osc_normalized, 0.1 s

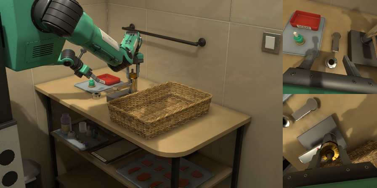R 689 61 147, 0 0 -100, 92 -40 0, 46. L 560 250 116, 71 -4 -71, -5 -100 1, 76. Base. Camera -595 -1286 771, 66 66 -37, 71 -71 0

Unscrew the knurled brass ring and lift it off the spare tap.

[0.000, 0.000, 0.000, 0.000, 0.000, 0.264, 0.35, 0.000, 0.000, 0.000, 0.000, 0.000, 0.000, -0.39, 0.000, 0.000, 0.000]
